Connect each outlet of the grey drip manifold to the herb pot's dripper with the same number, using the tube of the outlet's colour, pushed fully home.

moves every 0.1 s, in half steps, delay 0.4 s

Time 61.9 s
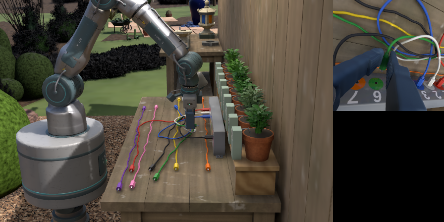C519 R517648629501597523506477597012e446523632

R499498504
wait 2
R513502498
R527508496
R533510496
R533506496
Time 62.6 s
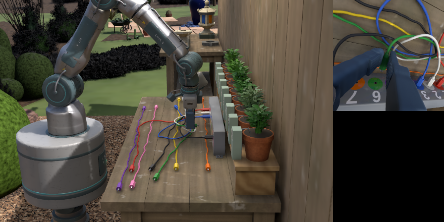C519 R517648629501597523506477597012e446523632

R528502497499500497500
R526500498
R519498500
R515498501
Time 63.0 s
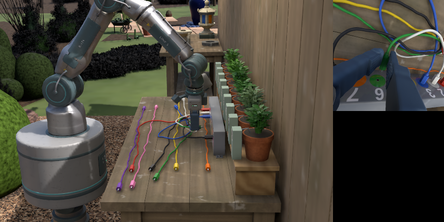C519 R522650628501597523506477597012e450525631

R511498499
R513496498
R517496499
R521496499
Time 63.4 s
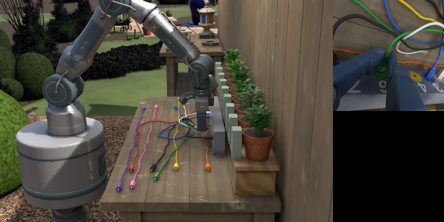C519 R528650628501597523506477597012e455528630

R526496498
R530498497
hold
hold
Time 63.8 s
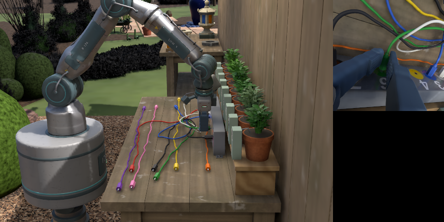C519 R530651628500597523506477597012e456529630

R513498498
R504498499
R498498499
R494496500
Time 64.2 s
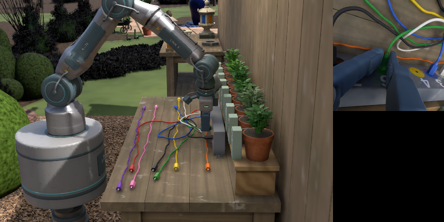C519 R531651628500597523506477597012e457531630

R494496500
hold
hold
R494496500500500500510
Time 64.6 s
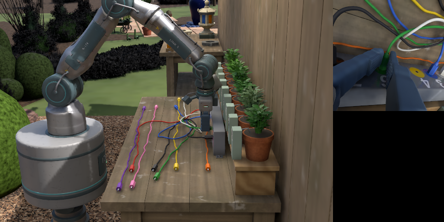C519 R531651628501597523506477597012e456530630

hold
R494494500
hold
hold
hold
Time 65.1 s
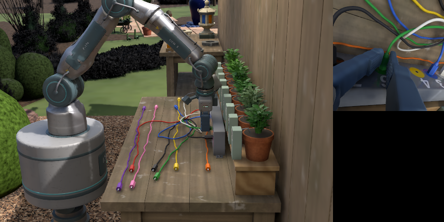C519 R531651628501597523506477597012e456529630

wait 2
R492488499
R482474498
R467458491500504500500
R454450481500508500500
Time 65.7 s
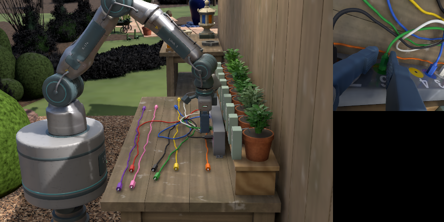C519 R530650628501597523506477597022e455529630

R440448464500518500500
R429452441500528500500
R432460425500542500500
R446474413499554502500
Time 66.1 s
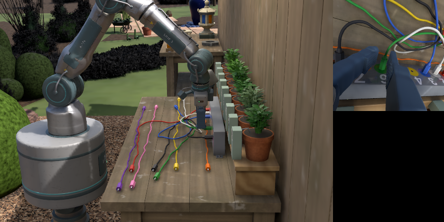C519 R526644626502597523508477597022e451526631

R464488410499562502500
R478498413499564502500
R483500417499564502500
R487502418498564499500
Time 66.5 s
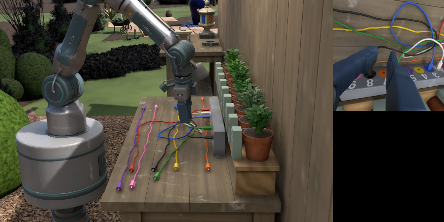C519 R512635612508597522532477592022e436518629

R487502418498564499500
R487502418498564499500
R487504418498562499500
R487512418497560501500
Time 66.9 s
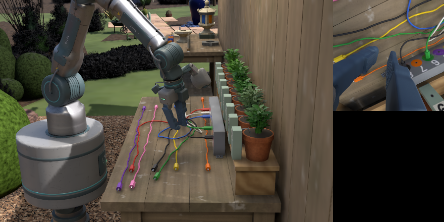C519 R507635591517597515575477562022e430517623

R489520418497552501500
R491526424498542499500
R493528439498530499500
R495522456498520499500
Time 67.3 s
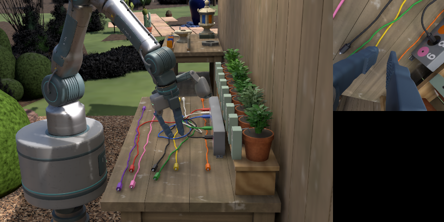C519 R505636575522597507594477527022e429517619

R495514475498510499500
R497506491
hold
hold
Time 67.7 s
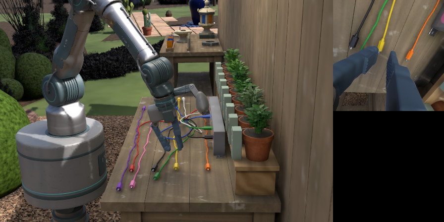C519 R504642560523597501597477499022e432521611

hold
hold
R501512511500502500500
R504528520
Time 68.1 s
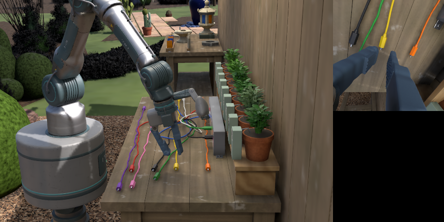C519 R504644557523597499597477496022e433522609

R506540527500502500500
R505542529
R501538521500502500500
R500532513
R500526506
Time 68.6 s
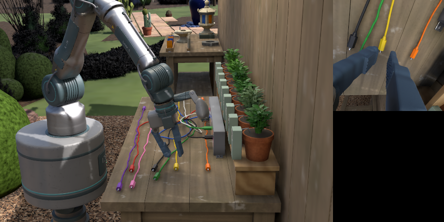C519 R504648560523597499597477495022e436524609

R499520504
R497508501
hold
R497500501500500500478
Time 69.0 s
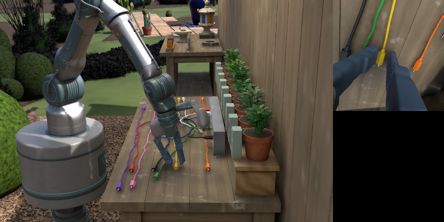C519 R505656563522597499597478494022e438525608

hold
hold
hold
hold
hold
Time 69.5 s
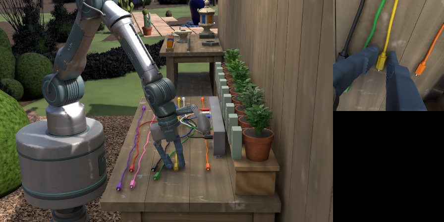C519 R505658564522597499597478494022e440527607

hold
hold
R499480502
R499462504498498499500
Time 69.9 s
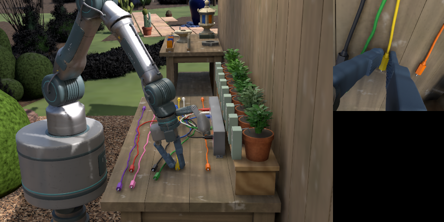C519 R505659564522597499597478494012e440527607

R497446510498488499500
R496442518500476500500
R496452526500462500500
R496468532500450500500
R496476539502442501500
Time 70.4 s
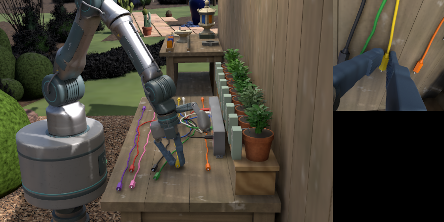C519 R505655564522597499597477495012e438525608

R495476541502440501500
R493476540500438500500
R493476542500438500500
R493476548500438500500
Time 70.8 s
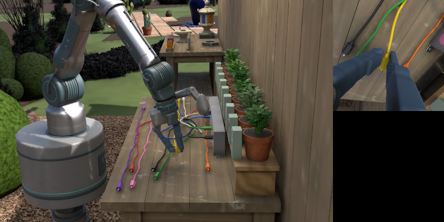C519 R505645570522597506594477527012e433521613

R495478555501440503500
R500482578501440503500
R505486601500444500500
R506492616500452500500
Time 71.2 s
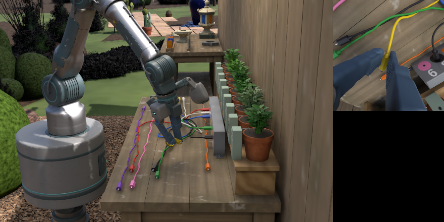C519 R504641577518597514575478562012e432520615

R508498623502462501500
R512504624502470501500
R513506620503474499500
R516506612503478499500
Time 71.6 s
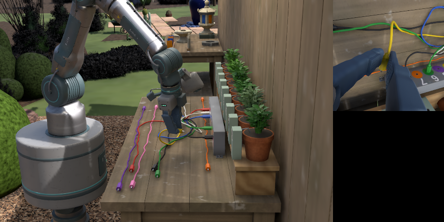C519 R504637593509598519541478589012e432518622

R520510606503482499500
R529520598502486501500
R538526590502492501500
R542528577503498499500
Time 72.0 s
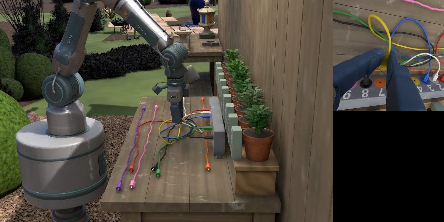C519 R506638619504598521517479596012e433516631

R539526561
R530520543
R520514528
R510506514
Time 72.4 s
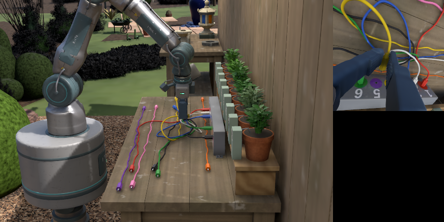C519 R512642641500598521506479598012e439518638

R503500505
hold
hold
hold
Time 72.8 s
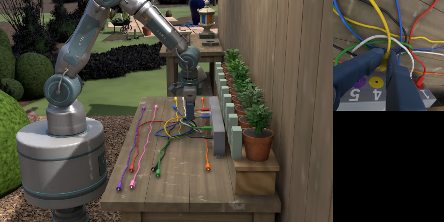C519 R519647651501598522506478597012e446521641

hold
R498498499
R499498497
hold
R498498499
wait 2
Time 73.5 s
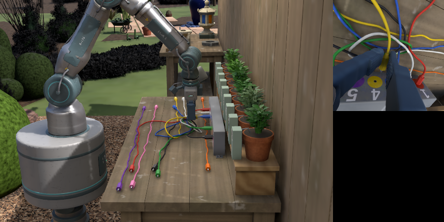C519 R519648652501597522506478597012e446522642

R511504499
R523510495
R529514495500498500500
R529510495
R528504497501500498500
R524500497
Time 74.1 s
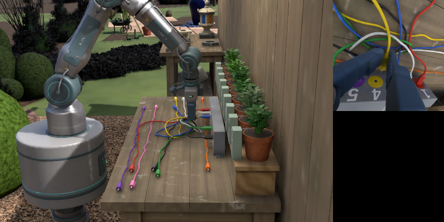C519 R520648651501598522506478597012e447522641

R520498498
R513498498
R511498499
R513500498
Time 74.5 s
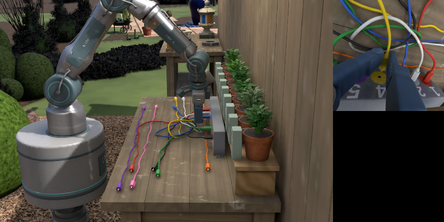C519 R527651650501597522506478597012e453526641

R520500498
R524500497
R528500497
R532500498
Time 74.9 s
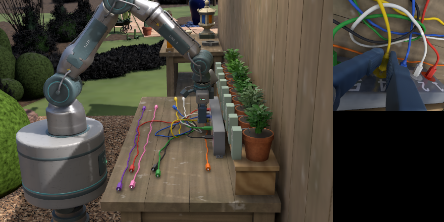C519 R530651650501597523505477597012e455528640

R532500498
hold
R517500499
R506498500
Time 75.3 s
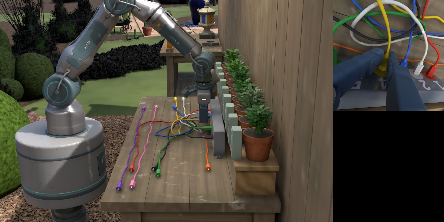C519 R531651650500597523505477597012e457529640

R500498500
R496498501
hold
R496498501
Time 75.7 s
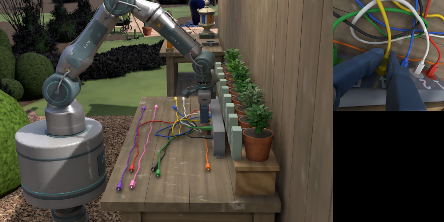C519 R532651650502597523504477597012e456529640

hold
hold
hold
R494498500
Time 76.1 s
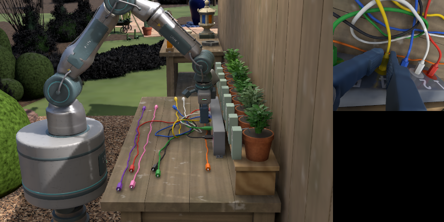C519 R532651650502597522504478597012e456528640

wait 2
R492498499501502503510
hold
R492496499
R492492499
R488480498
R478468497
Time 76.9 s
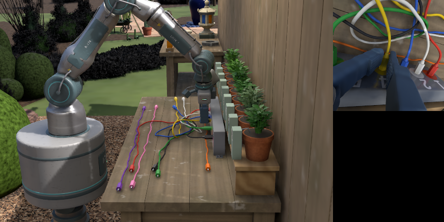C519 R532651650502597522505478597012e455528640

R463456486
R450450473499500497500
R440448451497500495500
R433454430498500493486
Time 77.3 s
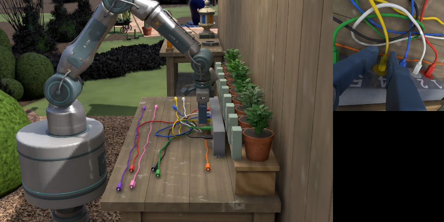C519 R529647650502597523506477597022e452526640

R440468407499498489500
R454480390500498487500
R470492379499498485500
R480498376497498484500
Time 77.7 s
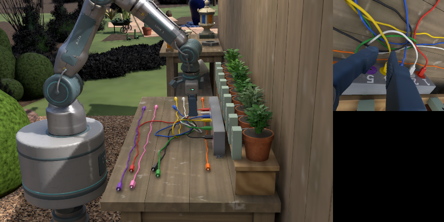C519 R517637639506597522505478597022e437517638

R486502375497498484500
R489504374497498484500
R489504372497498482500
R490506375497500482500
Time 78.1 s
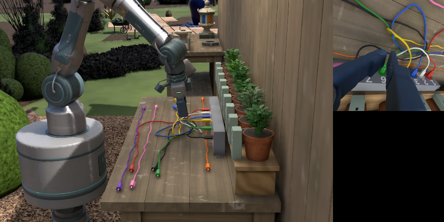C519 R510635618515596523501477597006e430515632

R504508379497500484500
R522514387496498486500
R547520402497500489500
R564524420499500491500
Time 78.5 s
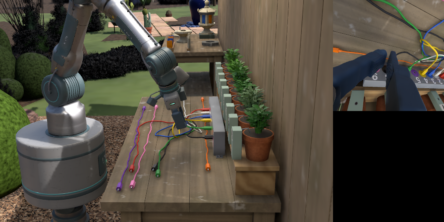C519 R508636590527594523497477597006e429517622

R568524440497500495500
R562520457497500495500
R549514472
R534508480
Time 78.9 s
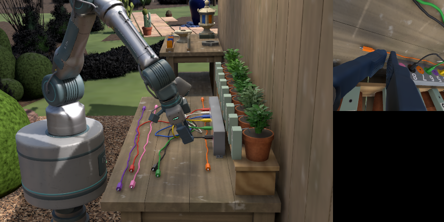C519 R515639567536591523494478597006e434523608

R518504491
hold
hold
R499496502
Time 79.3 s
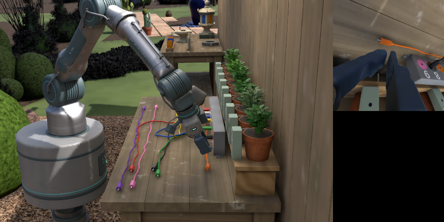C519 R527644559537590523493478597006e443533599

R501500503
R509512505498504499500
R516524509498506499500
R521534513500506500500
